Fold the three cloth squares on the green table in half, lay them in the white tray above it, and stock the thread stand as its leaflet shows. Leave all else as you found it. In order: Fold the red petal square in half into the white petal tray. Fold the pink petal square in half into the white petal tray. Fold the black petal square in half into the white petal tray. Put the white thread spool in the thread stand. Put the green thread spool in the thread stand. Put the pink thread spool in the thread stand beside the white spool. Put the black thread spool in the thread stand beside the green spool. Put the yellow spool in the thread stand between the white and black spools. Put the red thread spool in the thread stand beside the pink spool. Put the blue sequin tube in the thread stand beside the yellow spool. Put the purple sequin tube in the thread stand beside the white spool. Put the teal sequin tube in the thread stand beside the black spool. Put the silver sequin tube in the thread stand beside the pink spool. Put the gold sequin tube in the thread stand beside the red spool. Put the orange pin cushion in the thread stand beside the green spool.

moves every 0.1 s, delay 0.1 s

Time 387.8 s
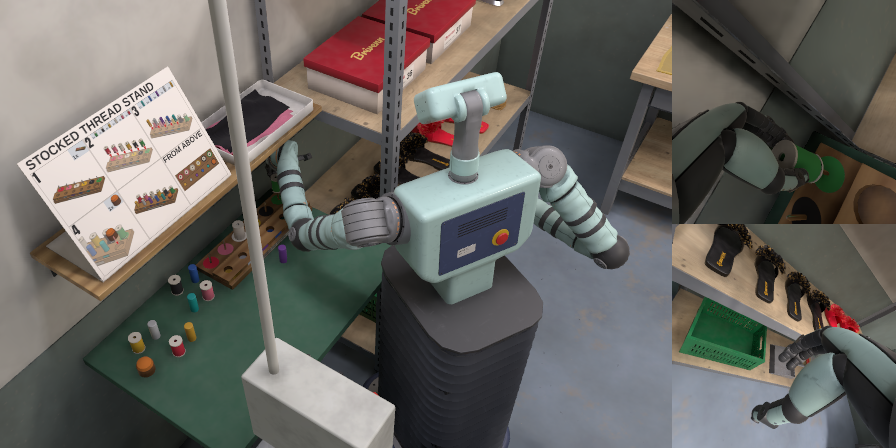C545 R610889626500600500455500589055t513505605i518573605m503573606e668836550 L442864658501600500556499417028t513482604i517442605m504441605e470835568

L501508499
L501510499
L500511499
L500511499
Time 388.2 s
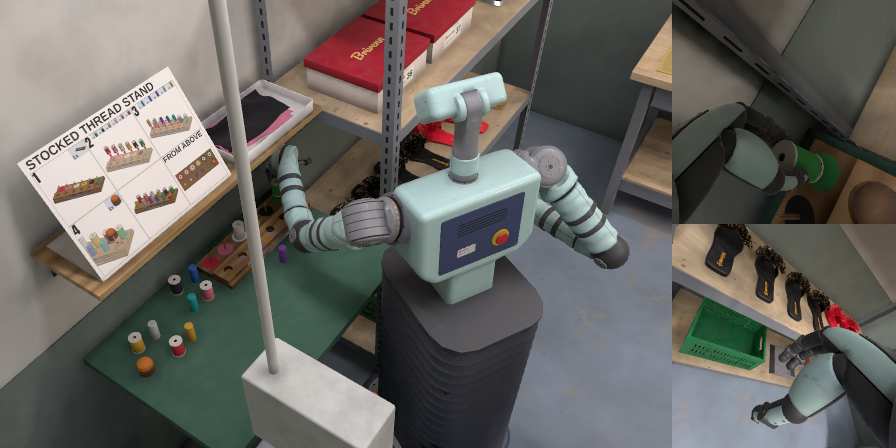C545 R610889626500600500455500589055t513505605i518573605m503573606e668836550 L442869658501600500556499417028t513482604i517442605m504441605e471836567

L500511499
L500509499
L500506499
L500504499
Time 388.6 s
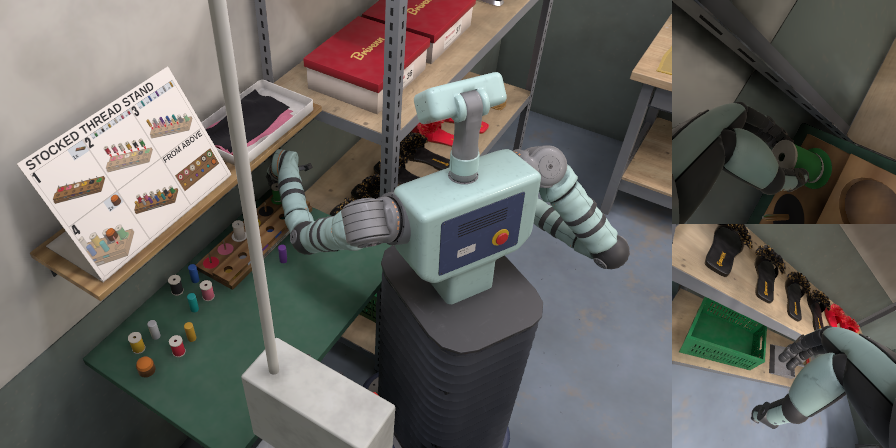C545 R610889626500600500455500589055t513505605i518573605m503573606e668836550 L442874658501600500556499417028t513482604i517442605m504441605e471837567

hold
L500500499
hold
hold
Lt500493499i500504499m500503499
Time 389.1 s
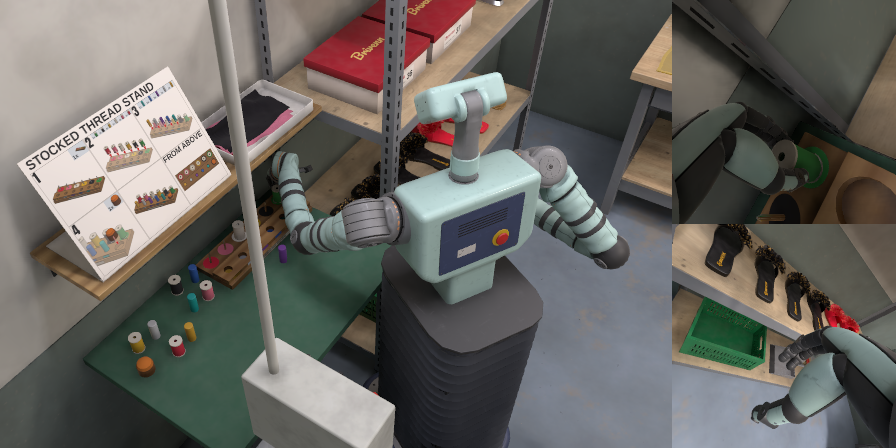C545 R610889626500600500455500589055t513505605i518573605m503573606e668836550 L442876658500600500556499417028t513482604i517442605m504441605e471837567

Lt501500500i500501500m500501500
Lt500501500i500499500m500499500
Lt500501500i500498500m500498500
Lt500502500i500498500m500497500
Lt500502500i500497500m500497500
Lt500508500i500491500m500492500
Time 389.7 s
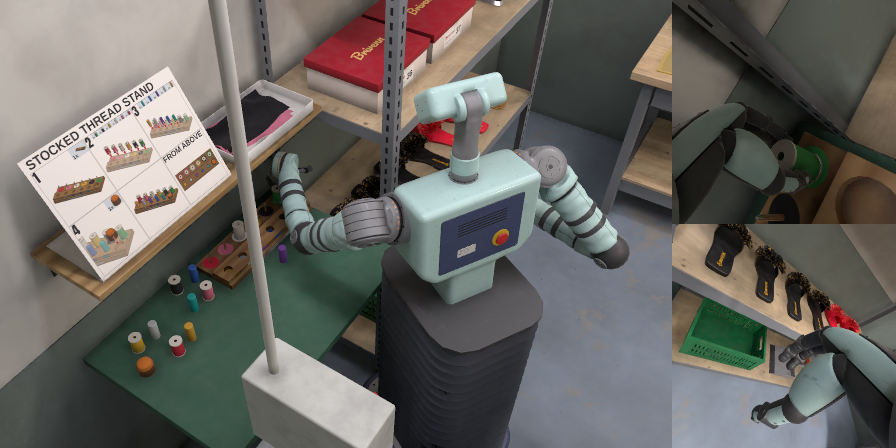C545 R610889626500600500455500589055t513505605i518573605m503573606e668836550 L442876658501600500556499417033t513484605i517439606m504438605e471837567

Lt500509500i500489500m500491500
Lt500507500i501492500
hold
hold
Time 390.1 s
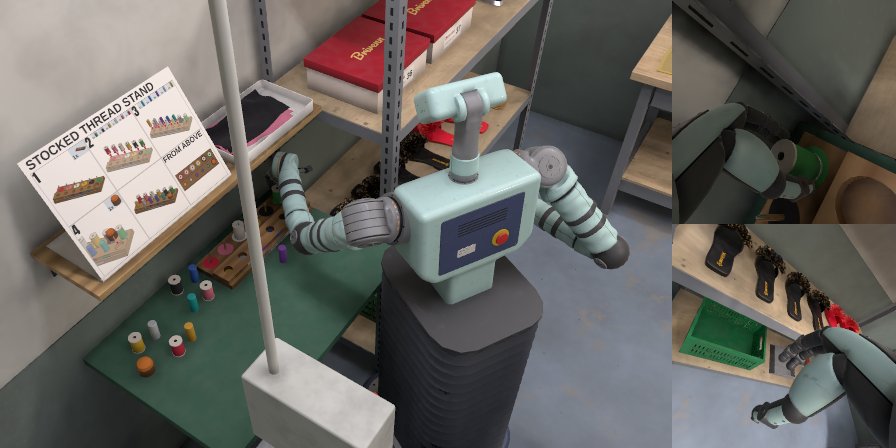C545 R610889626500600500455500589055t513505605i518573605m503573606e668836550 L442876658501600500556499417051t513493605i517429606m504429605e471837567

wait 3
L501494499
L500490499
L500484499
L500479497500499500500
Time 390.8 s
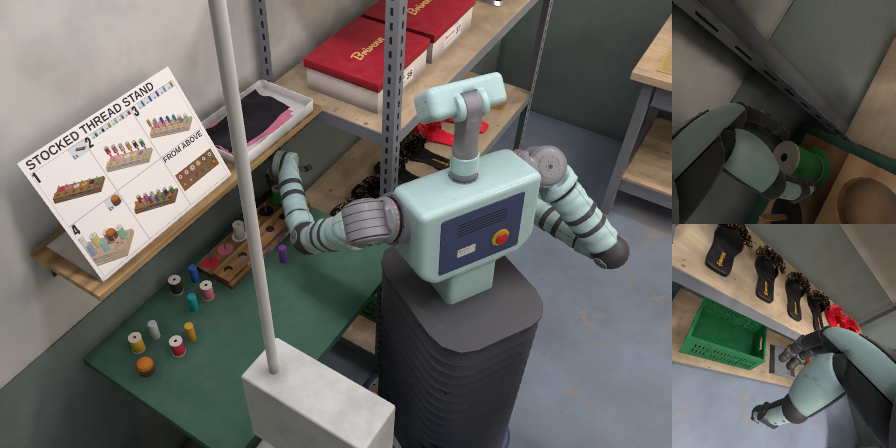C545 R610889626500600500455500589055t513505605i518573605m503573606e668836550 L442874658501600500556499417052t513493605i518429606m504429605e471837567

L497480491500497500500
L493484483500495500500
L488490472500493500500
L484495463500490500500e495512475
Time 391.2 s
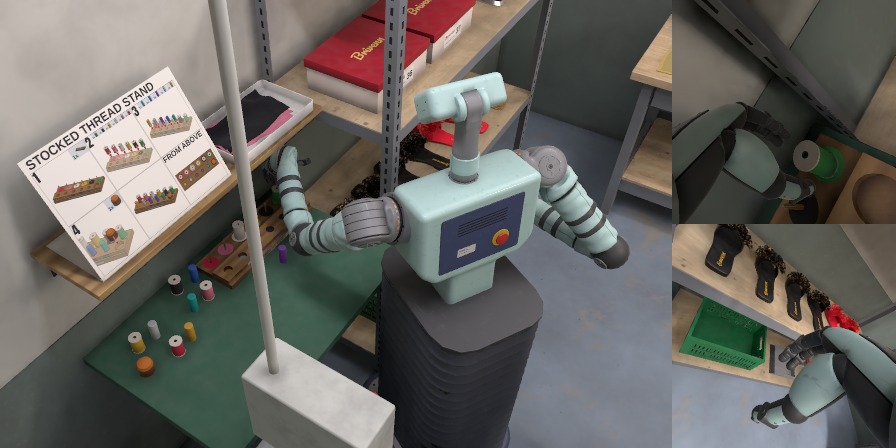C545 R610889626500600500455500589055t513505605i518573605m503573606e668836550 L440866654500600500559500419052t513493605i518429606m504429605e470838565

L483497459500488500500
L483498458500488500500
L483499458500488500500
L482499457499488500500
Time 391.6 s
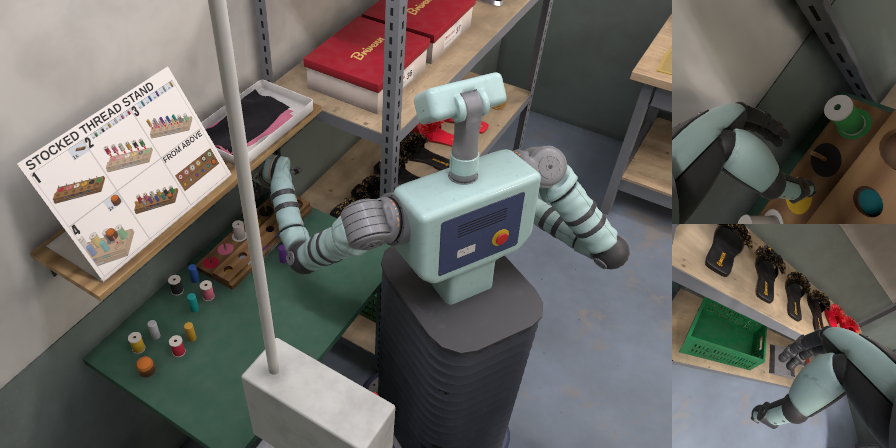C545 R610889626500600500455500589055t513505605i518573605m503573606e668836550 L433865638501600501572500430052t513493605i518429606m504429605e469844553

L482498457499487500500
L482498458499487500500
L482498458499488500500
L483498458499488500500
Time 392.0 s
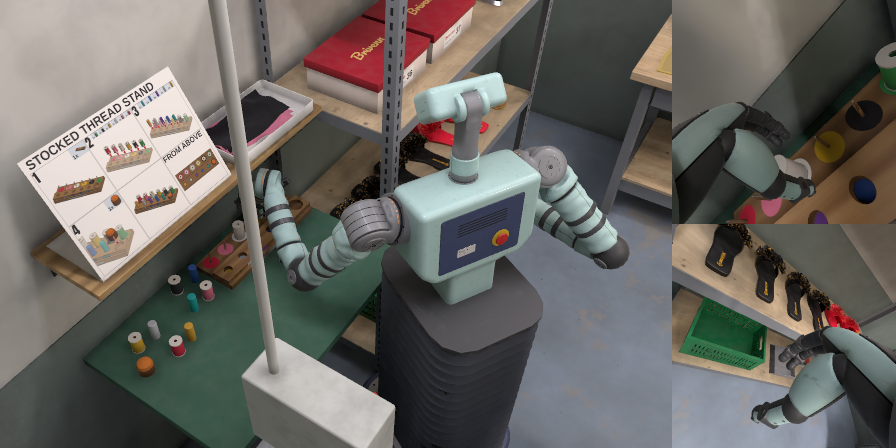C545 R610889626500600500455500589055t513505605i518573605m503573606e668836550 L424865619501600500584500445052t513493605i518429606m504429605e470848542

L483498458500488500500e501504477
L482499458500488500500e500503477
L482500458499488500500e501502479
L482501459499487500500
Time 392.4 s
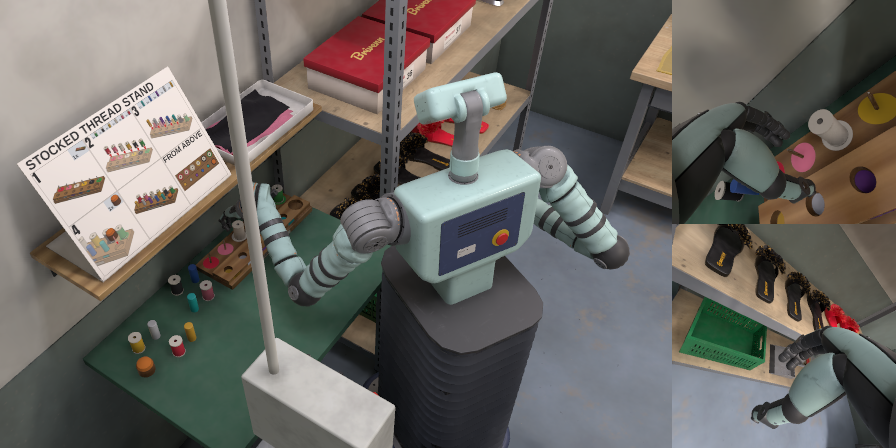C545 R610889626500600500455500589055t513505605i518573605m503573606e668836550 L416865601501600501592500461052t513493605i518429606m504429605e470850532

L482502459499487500500
L482504460500488501500
L481506460500488501500
L481506460499488500500
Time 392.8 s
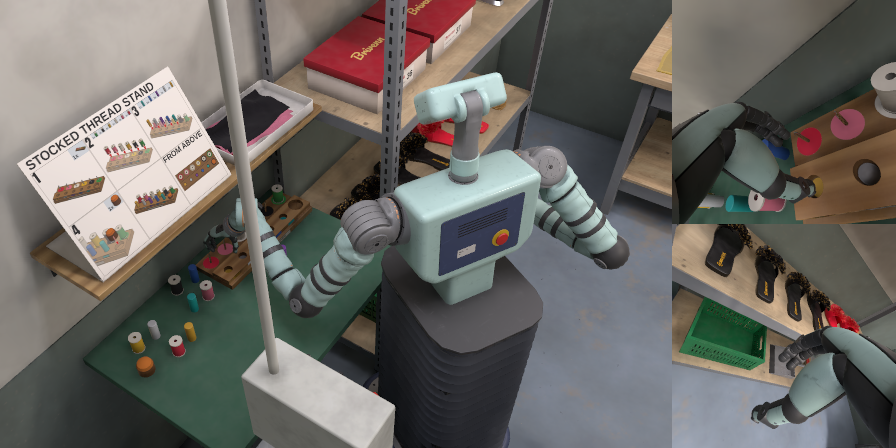C545 R610889626500600500455500589055t513505605i518573605m503573606e668836550 L407866583501600501598500479052t513493605i518429606m504429605e471851523

L482506461499488500500
L484505465500489500500e499497483
L488504473500492500500
L492501483499495501500
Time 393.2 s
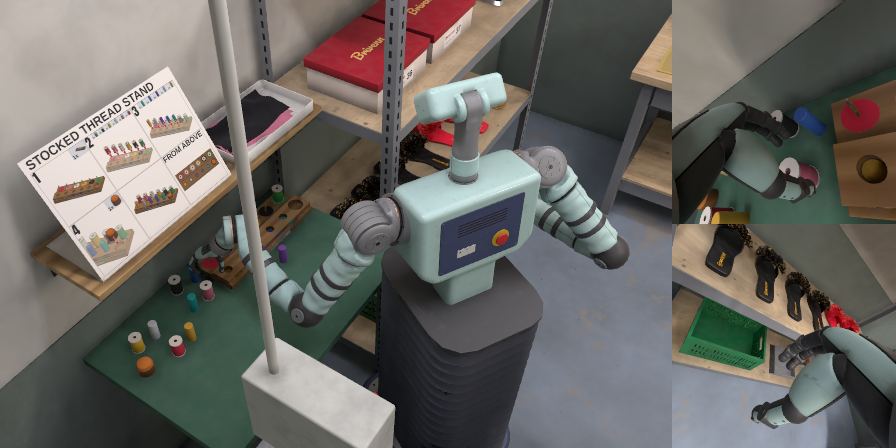C545 R610889626500600500455500589055t513505605i518573605m503573606e668836550 L399870566501600501600499497052t513493605i518429606m504429605e471850516

L497500492
L500499498500499500500
hold
hold
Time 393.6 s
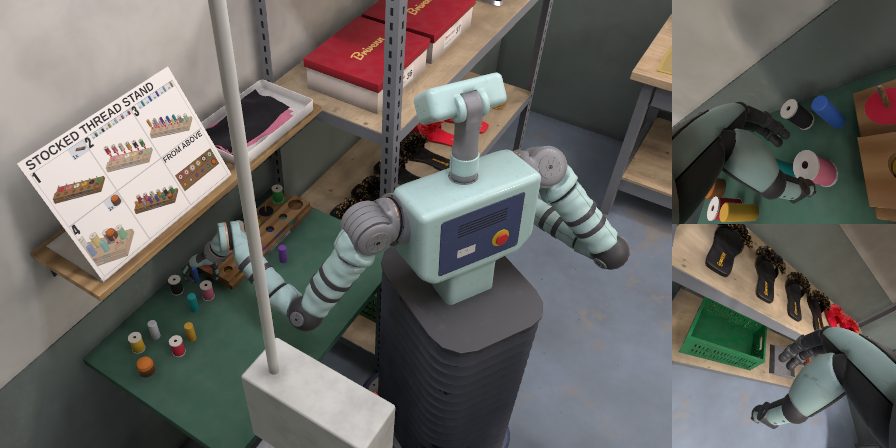C545 R610889626500600500455500589055t513505605i518573605m503573606e668836550 L396870562500600500600500502052t513493605i518429606m504429605e471850514

hold
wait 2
L501498501
hold
hold
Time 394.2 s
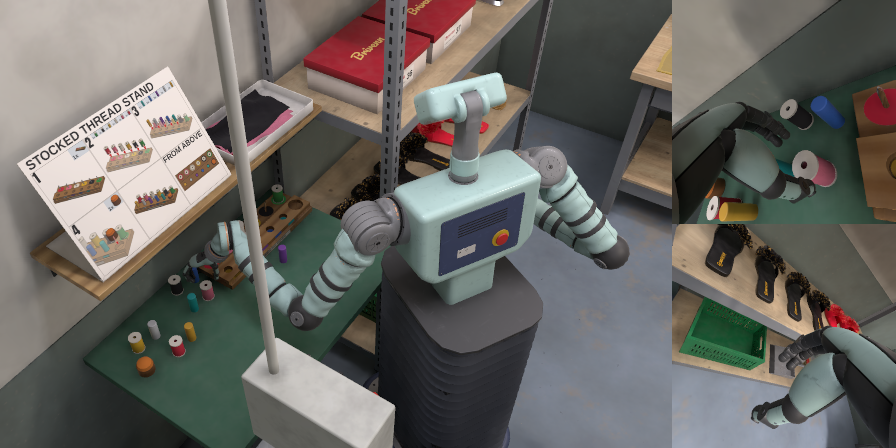C545 R610889626500600500455500589055t513505605i518573605m503573606e668836550 L397870562501600500600499502052t513493605i518429606m504429605e471850514

hold
L500500500
L500503499
L500506499
L501509499
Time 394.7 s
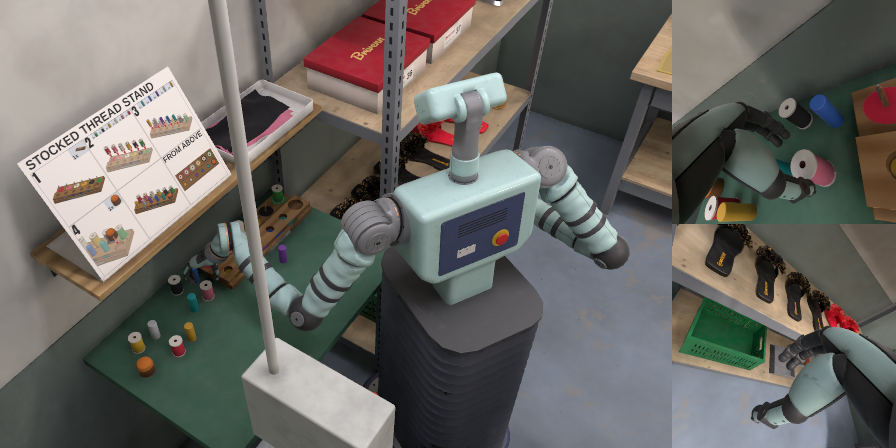C545 R610889626500600500455500589055t513505605i518573605m503573606e668836550 L396872562501600500600499502052t513493605i518429606m504429605e471850514

L501511499
L500512500
L500512500
L501510500
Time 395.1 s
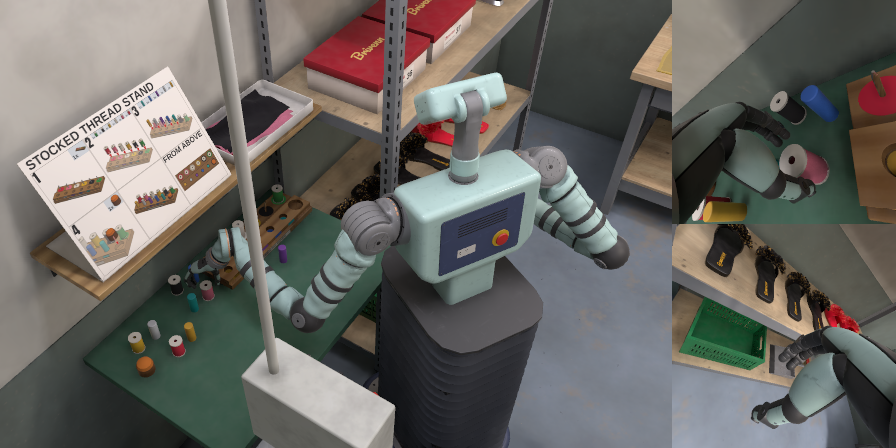C545 R610889626500600500455500589055t513505605i518573605m503573606e668836550 L396877562501600500600499502052t513493605i518429606m504429605e472850513

L501507500
L500503500
L500501500
hold
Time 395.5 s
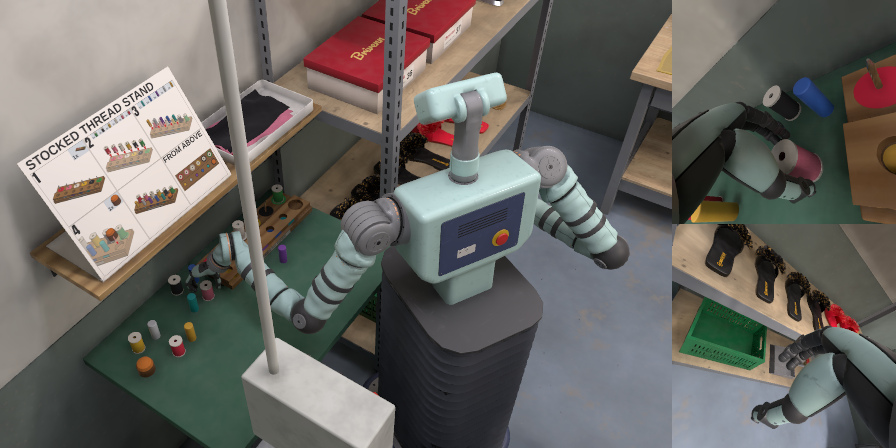C545 R610889626500600500455500589055t513505605i518573605m503573606e668836550 L396880562501600500600499502052t513493605i518429606m504429605e473850512

hold
L501498500
Lt500497500i500502500m499503500
Lt500495500i500504500m499505500
Lm500505500
Lt500496500i500504500m500505500
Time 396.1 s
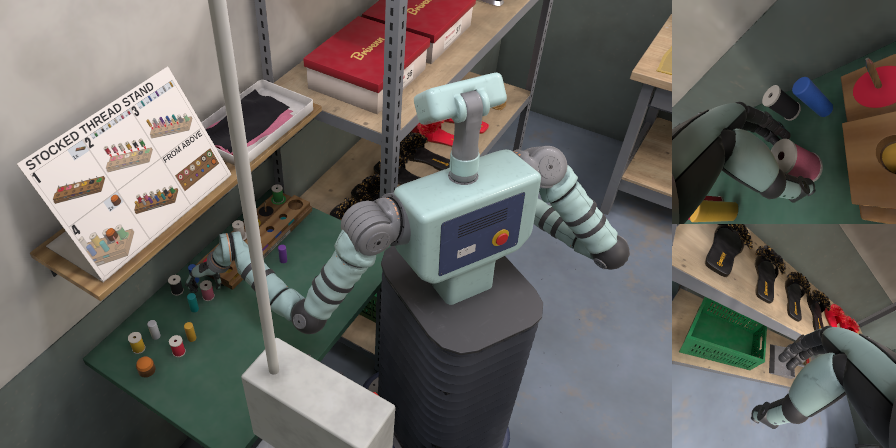C545 R610889626500600500455500589055t513505605i518573605m503573606e668836550 L396881562501600500600499502048t513491605i518430606m503431605e473851512

Lt500496500i500505500m500505500
Lt500496500i500505500m500505500
Lt500496500i500506500m500505500
Lt499496500i500506500m500505500
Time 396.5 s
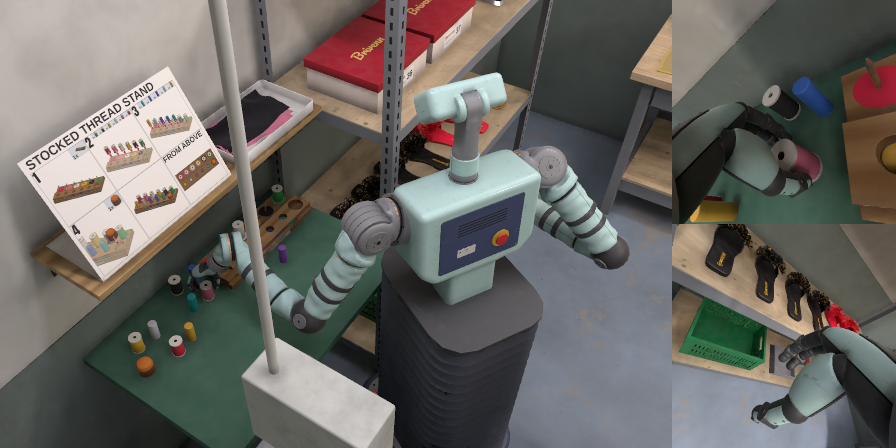C545 R610889626500600500455500589055t513505605i518573605m503573606e668836550 L396881562501600500600499502037t513486605i518436606m503437605e473851512

Lt499496500i500506500m500505500
Lt500495500i500507500m500501500
Lt500499500i500503500m500501500
Lt500494499i500504499m500503499
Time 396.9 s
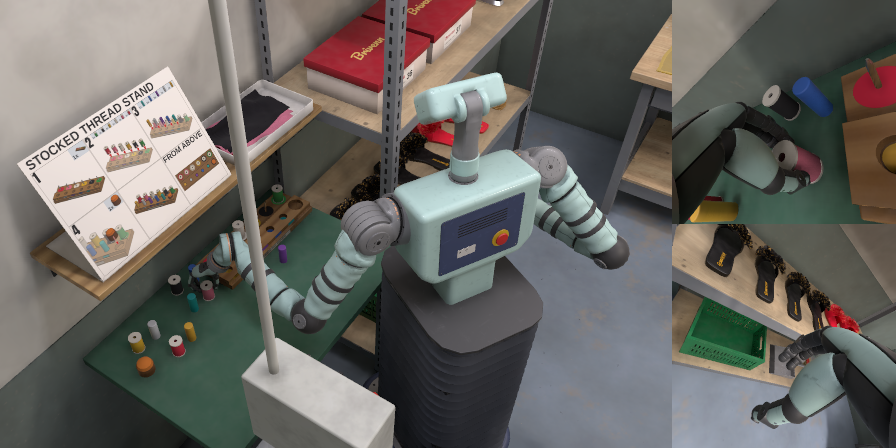C545 R610889626500600500455500589055t513505605i518573605m503573606e668836550 L396881562501600500600499502030t513484605i518442606m503441606e473851512

Lt501488497i500507497m500505498
Lt501489498i500506498m500504499
hold
hold
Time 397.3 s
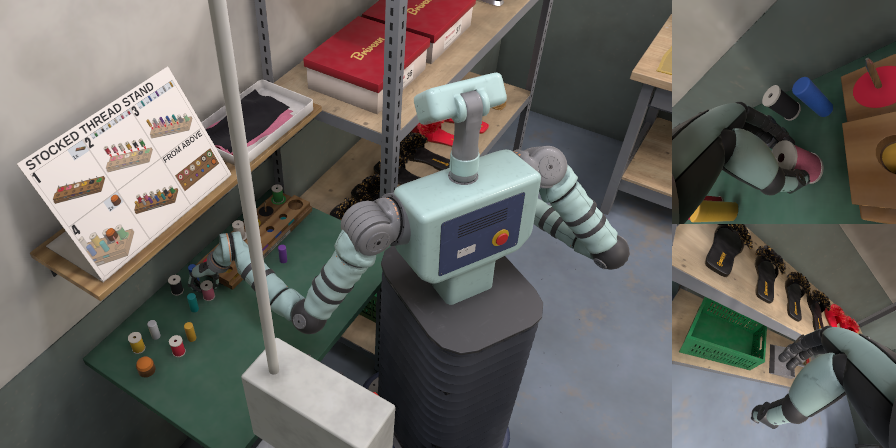C545 R610889626500600500455500589055t513505605i518573605m503573606e668836550 L396881562501600500600499502028t513483605i518443605m503442605e473851512

hold
hold
L500494500
L500490500
L500483500
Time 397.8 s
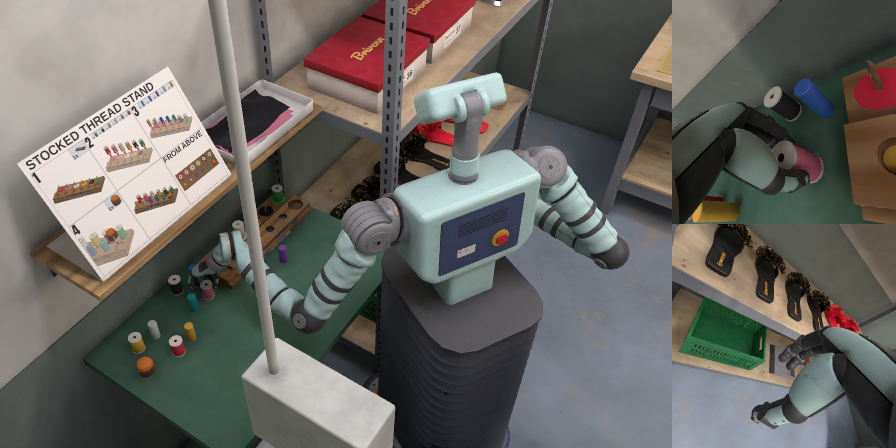C545 R610889626500600500455500589055t513505605i518573605m503573606e668836550 L396879562501600500600499502028t513483605i518443605m503442606e473850512

L501477501
L502474504500501500500
L503475510500503500500
L505478521500506500500e491497511
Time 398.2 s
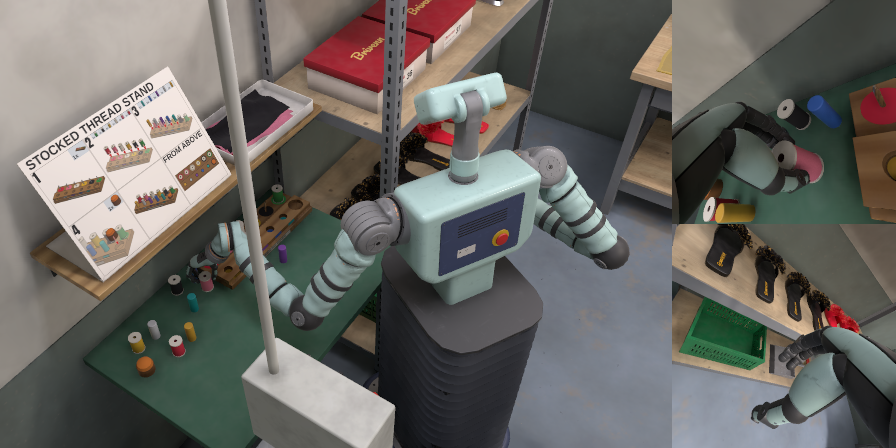C545 R610889626500600500455500589055t513505605i518573605m503573606e668836550 L397870563501600501600499500028t513483605i518443605m503442606e472850514

L507482530499509500500
L508485536500511500500
L508487538501511500500
L507491536500511500500
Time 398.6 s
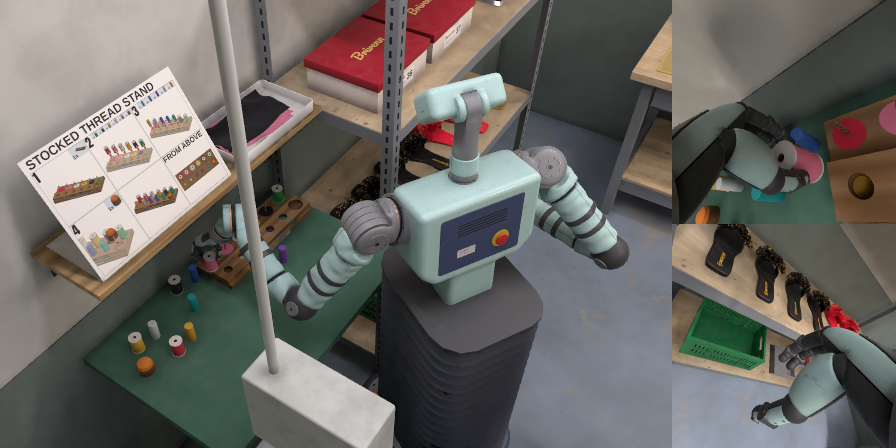C545 R610889626500600500455500589055t513505605i518573605m503573606e668836550 L400863577500600500599500486028t513483605i518443605m503442606e468849521

L506495535500511500500
L505498533500510500500
L505499532501510500500
L505499530501510500500t501488497i499507498m501505498
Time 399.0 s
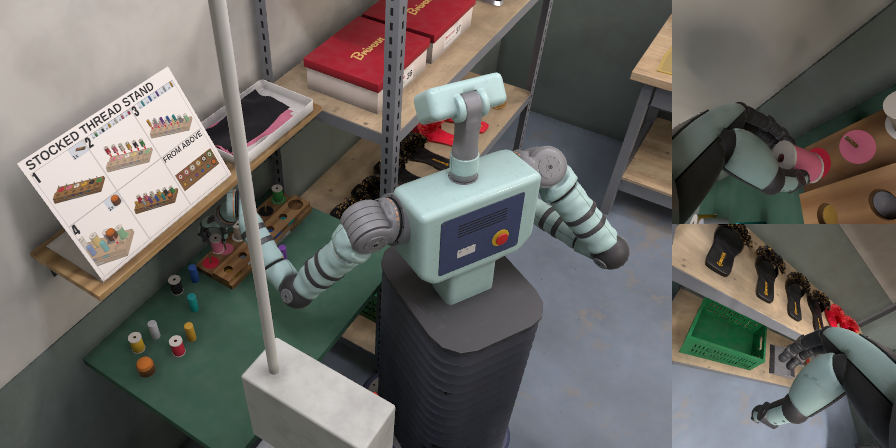C545 R610889626500600500455500589055t513505605i518573605m503573606e668836550 L403862592500600499596499471028t513483605i518443605m503442606e465847529

L504498527501509500500t501486497i499508498
L503498521501506500500i499509498
L502498513500504500500
hold
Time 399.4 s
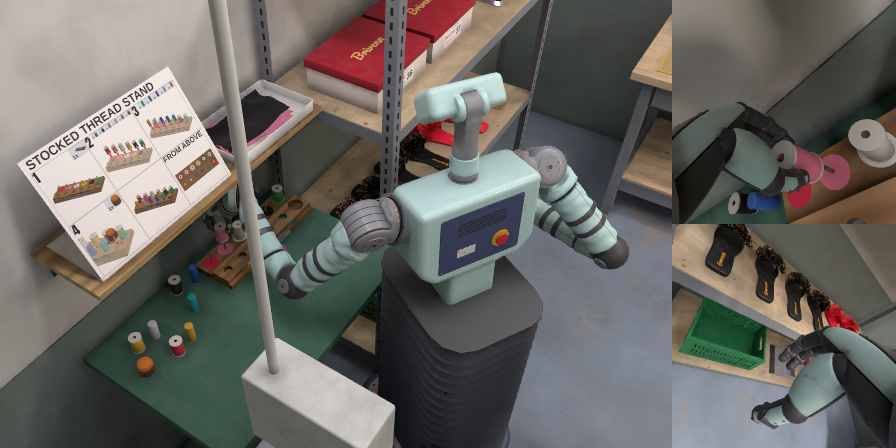C545 R610889626500600500455500589055t513505605i518573605m503573606e668836550 L404862603501600500592499460028t513483604i518443605m504442605e463845535

L501498500
hold
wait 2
L500499500
L500501500
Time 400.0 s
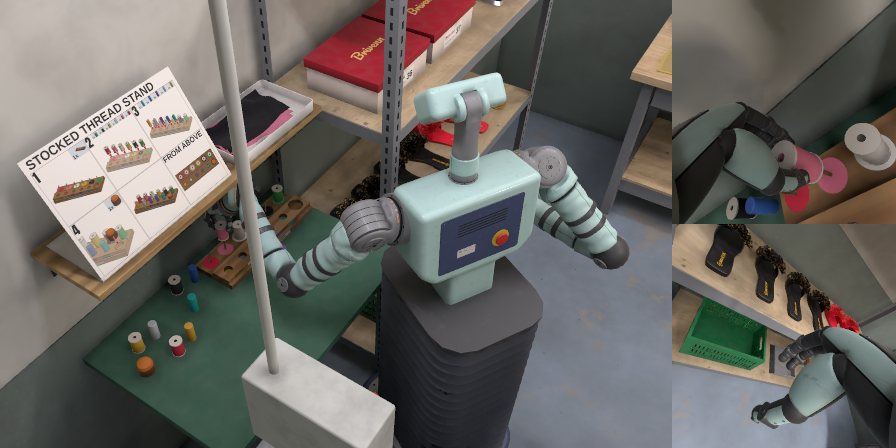C545 R610889626500600500455500589055t513505605i518573605m503573606e668836550 L404862604501600500591499459028t513483604i518443605m504442605e463845536

L501503500
L501505500
L501506500
L501506500
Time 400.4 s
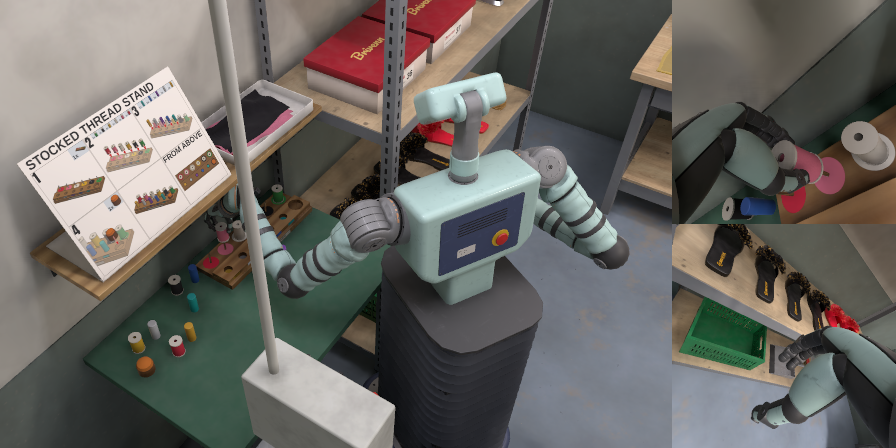C545 R610889626500600500455500589055t513505605i518573605m503573606e668836550 L404865604501600500591499459028t513483604i518443605m504442605e463845536

L501507500
L500508499
L500509499
L501510499
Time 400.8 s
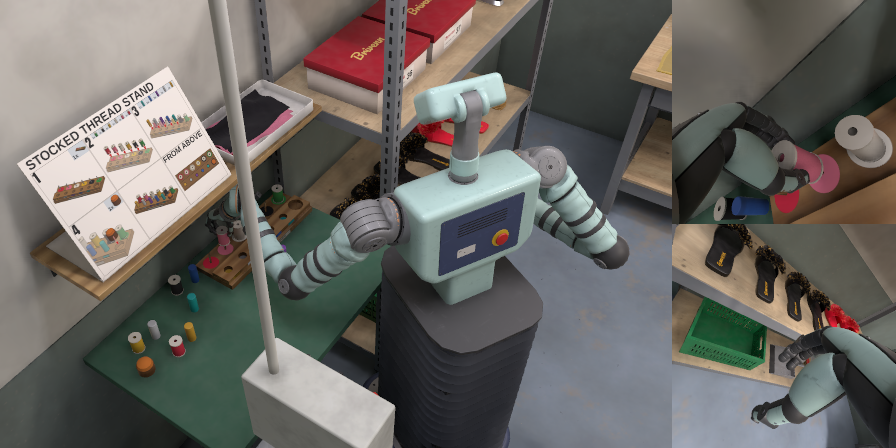C545 R610889626500600500455500589055t513505605i518573605m503573606e668836550 L404869604501600500591499459028t513483604i518443605m504442605e464845535

L501511500
L501511500
L501509499e499499495
L501506499e499499496
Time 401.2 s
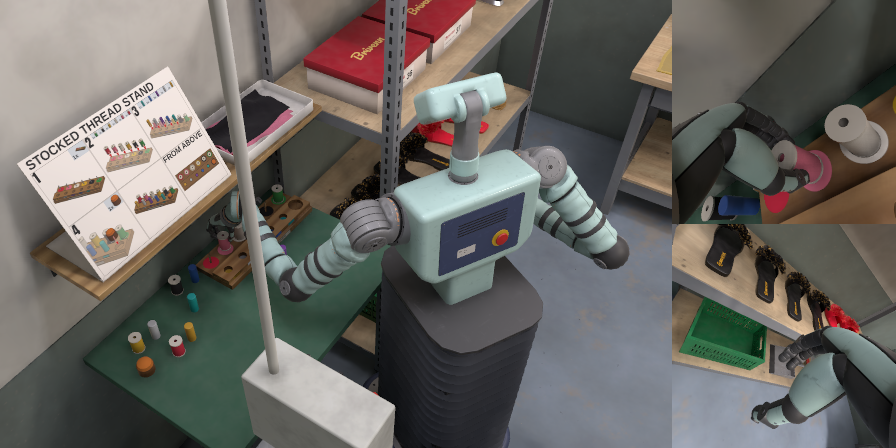C545 R610889626500600500455500589055t513505605i518573605m503573606e668836550 L405874604501600500591499459028t513483604i518443605m504442605e465846534

L500503499
L500501500
hold
hold
Lt501493499i500504499m500502499
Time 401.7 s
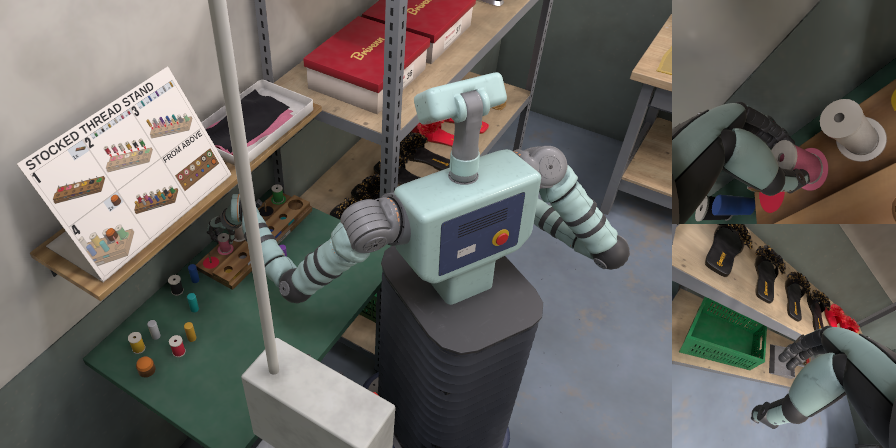C545 R610889626500600500455500589055t513505605i518573605m503573606e668836550 L404876604501600500591499459028t513483604i518443605m504442605e464846533

Lt501500500i500501500m500501500
Lt500501500i500499500m500499500
Lt500501500i500498500m500498500
Lt500502500i500497500m500497500
Lt500502500i500497500m500497500
Lt500508500i500490500m500491500
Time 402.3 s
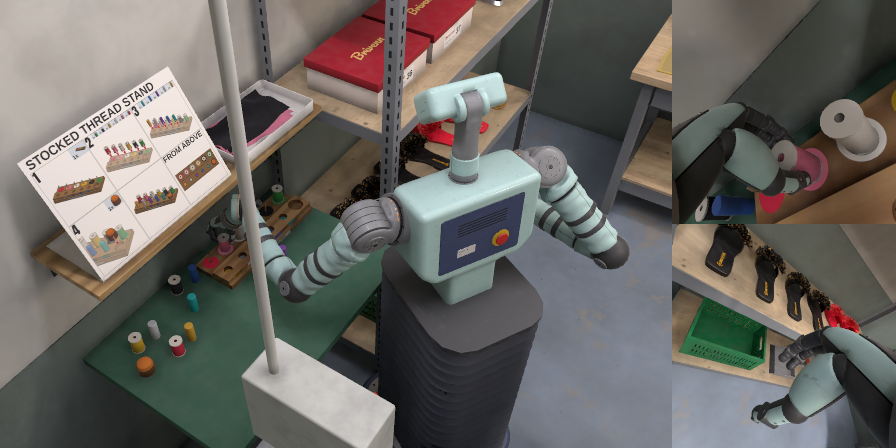C545 R610889626500600500455500589055t513505605i518573605m503573606e668836550 L404876604501600500591499459032t513485605i518441606m504440605e464846533

Lt500506500
Lt500504500
hold
hold
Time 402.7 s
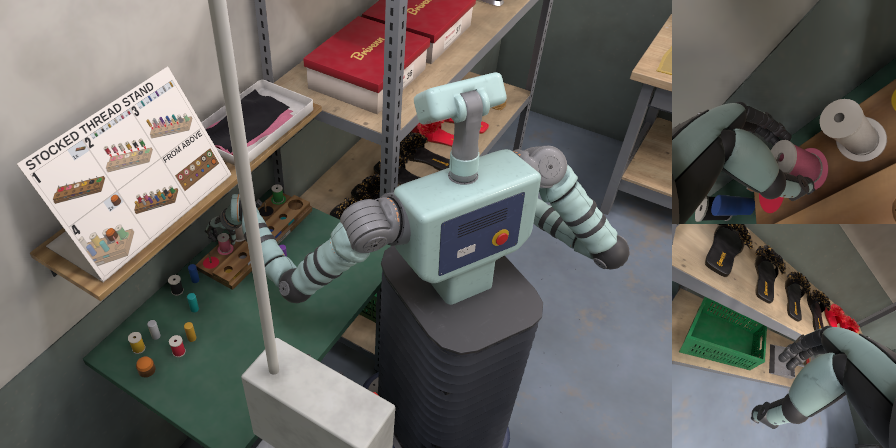C545 R610889626500600500455500589055t513505605i518573605m503573606e668836550 L404876604501600500591499459047t513491605i518432606m504431605e464846533

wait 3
L501495499
L501491499
L500484500
L499479499500499500500
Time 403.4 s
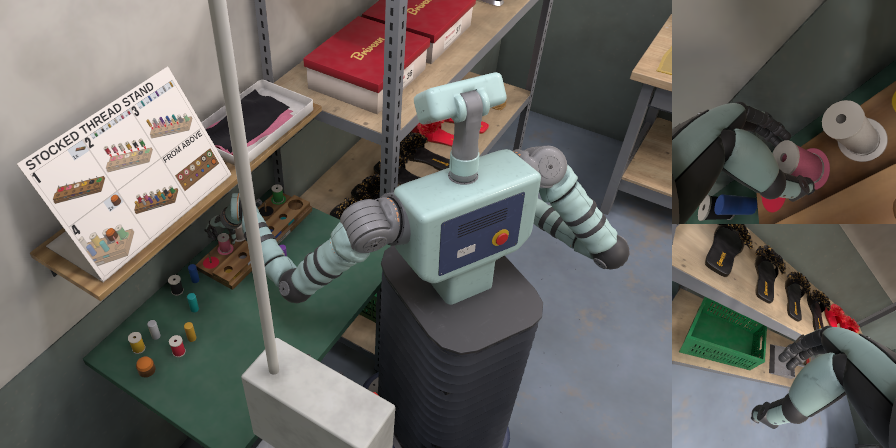C545 R610889626500600500455500589055t513505605i518573605m503573606e668836550 L405874604501600500591499459048t513491605i518431606m504431605e464846533

L496481493500497500500
L493485487500494500500
L488490480500490500500
L483495475500488500500
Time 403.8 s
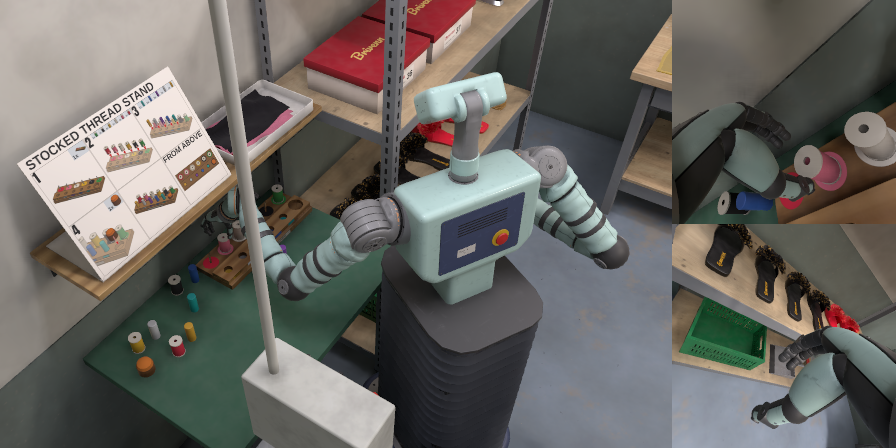C545 R610889626500600500455500589055t513505605i518573605m503573606e668836550 L402867601501600500593499464048t513491605i518431606m504431605e463845534

L481497472500487500500
L481498471500486500500
L481498471499486501500
L481499473499486501500
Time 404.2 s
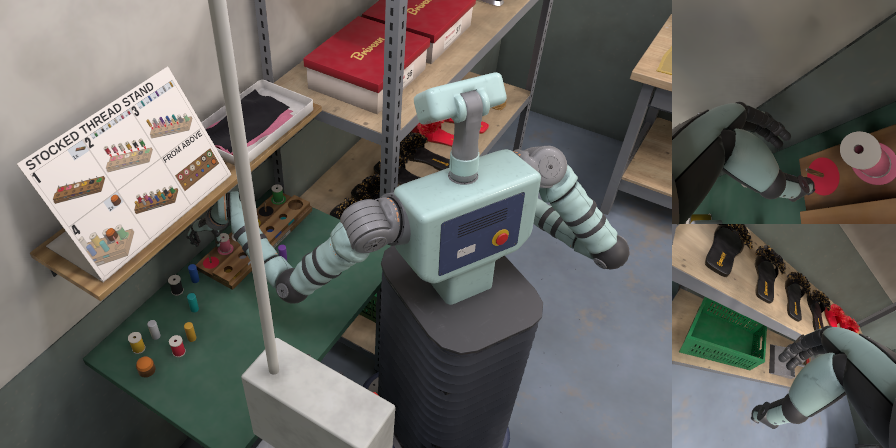C545 R610889626500600500455500589055t513505605i518573605m503573606e668836550 L394866590501600501598499483048t513491605i518431606m504431605e462845531

L480501475500487500500
L479502476500488500500e492493495
L479503477500489500500e491493495
L479503478500489501500e491493497
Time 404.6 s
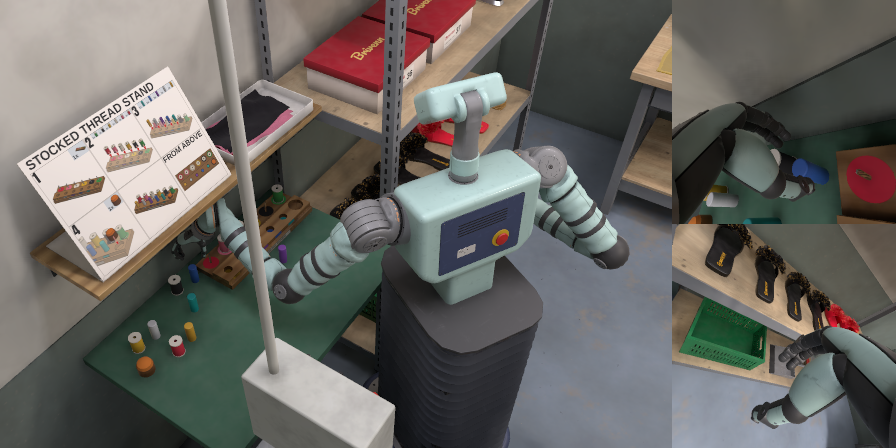C545 R610889626500600500455500589055t513505605i518573605m503573606e668836550 L385867579501600500600499502048t513491605i518431606m504431605e460843530

L480503480499490501500
L482503481499491500500
L487502485500493500500
L492500491500495501500
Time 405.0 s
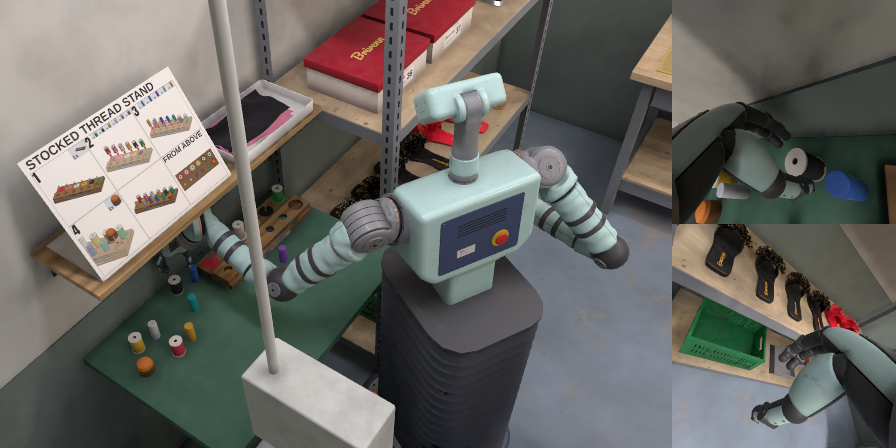C545 R610889626500600500455500589055t513505605i518573605m503573606e668836550 L375869570501600500598499518048t513491605i518431606m504431605e456839529

L496499496
hold
hold
hold
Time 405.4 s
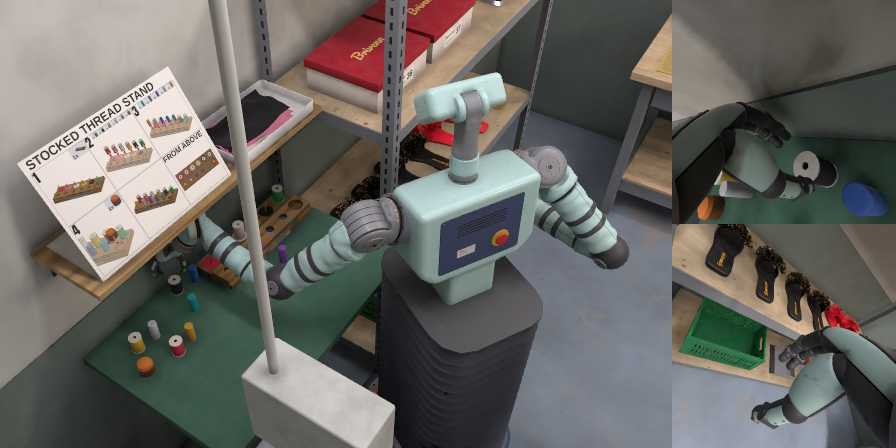C545 R610889626500600500455500589055t513505605i518573605m503573606e668836550 L373870567501600500597499522048t513491605i518431606m504431605e455838529

L501500500
L501502500
L501506499
L502509499
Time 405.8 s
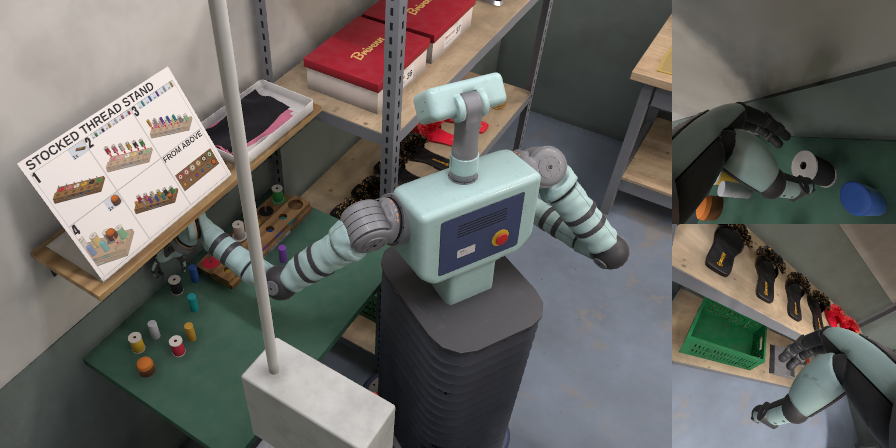C545 R610889626500600500455500589055t513505605i518573605m503573606e668836550 L373871568500600500597500522048t513491605i518431606m504431605e455838529

L501511499
L501512499
L501511500
L501510500
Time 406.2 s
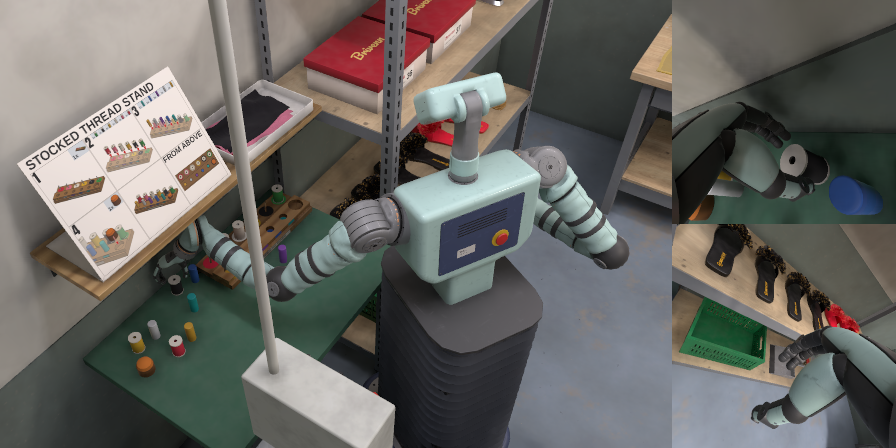C545 R610889626500600500455500589055t513505605i518573605m503573606e668836550 L373877567501600500597500522048t513491605i518431606m504431605e456839529

L501506500
L501503499
hold
hold
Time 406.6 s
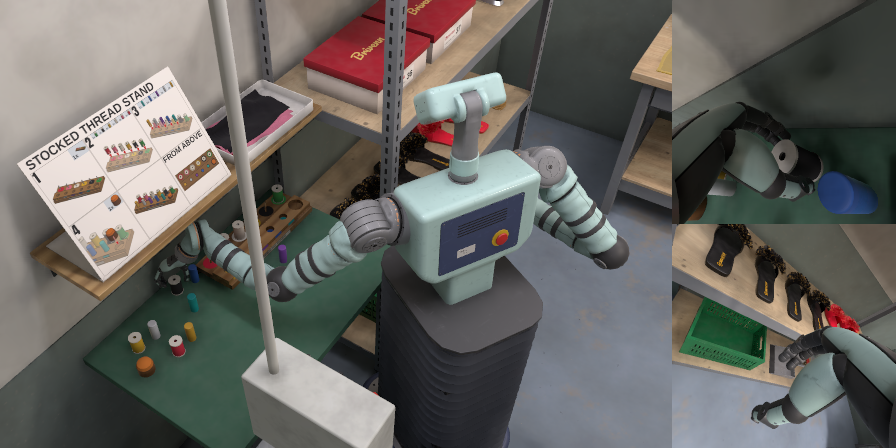C545 R610889626500600500455500589055t513505605i518573605m503573606e668836550 L373880567501600500598500522048t513491605i518431606m504431605e456839529

L500498500
hold
L501498500
Lt500496500i500503500m500503500
Lt500493500i500505500m500505500
Lm500505500
Lt500495500i500505500m500505500
